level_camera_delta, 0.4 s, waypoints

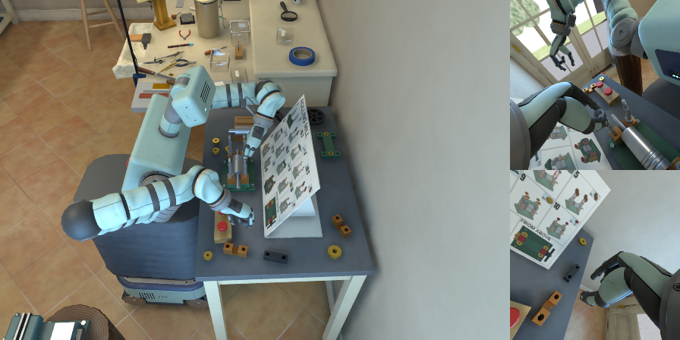R -39 933 611, 0 100 1, 97 1 -23, 17, tips 13 19 104, 13 60 106, 5 37 62. L -32 932 885, -33 94 5, 12 -1 99, 7, tips 13 -26 104, 13 -53 105, 6 -38 54. Base. Camera 1113, 0 75 66, 100 0 0

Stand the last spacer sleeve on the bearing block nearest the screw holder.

R500500500500500500499t500500500i500500500m500500500 L500518500501500499493t500493498i501506498m500500500
